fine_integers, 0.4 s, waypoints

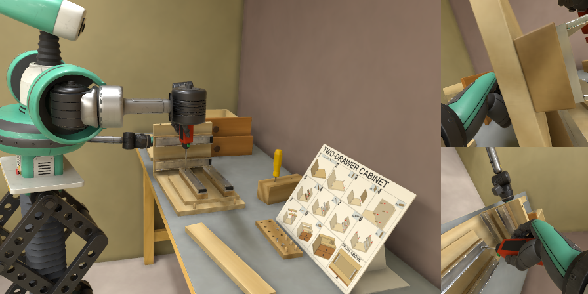R 511 113 217, 40 -1 -91, -4 100 -3, 36, tips 14 19 125, 21 69 125, 4 70 125, -12 70 122, -28 64 109. L 581 276 87, 69 -32 -65, -72 -15 -68, 10, tips 17 -29 106, 18 -65 108, 7 -44 74, -10 -40 66, -21 -39 60. Base. Camera -214 -1255 646, 52 80 -30, 84 -53 5
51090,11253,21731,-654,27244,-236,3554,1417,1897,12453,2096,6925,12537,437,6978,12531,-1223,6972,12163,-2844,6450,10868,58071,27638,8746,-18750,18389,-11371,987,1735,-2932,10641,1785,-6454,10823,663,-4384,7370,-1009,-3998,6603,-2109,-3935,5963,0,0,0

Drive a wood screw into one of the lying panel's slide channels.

51127,11366,21701,1135,27253,-605,2088,1552,6308,10756,2020,4522,11734,508,5674,12039,-1228,6235,11985,-2707,6275,10834,58062,27641,8753,-18750,18390,-11369,1032,1718,-2839,10654,1786,-6454,10818,663,-4386,7382,-1015,-3988,6600,-2158,-3944,5903,1,19,1
